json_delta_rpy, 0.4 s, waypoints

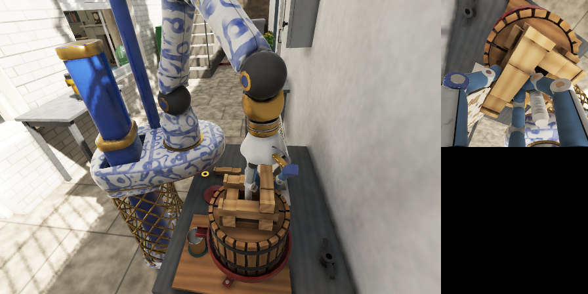R 249 -366 350, 5 -1 -100, -94 34 -5, 21, tips 0 -28 146, 6 12 141, -6 12 141. Base. Camera 117 -675 701, 10 80 -58, 98 -18 -8

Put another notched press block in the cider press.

{"arm": {"position": {"x": 0.2, "y": -1.1, "z": -12.0}, "grip": 0.04, "thumb": {"thumb_x": 0.0, "thumb_y": 26.1, "thumb_z": -11.5}, "index": {"index_x": -9.8, "index_y": -14.1, "index_z": -8.5}, "middle": {"middle_x": 10.0, "middle_y": -14.1, "middle_z": -8.5}}, "base": {"forward": -0.2, "left": 0.1, "turn_left": 0.0}}
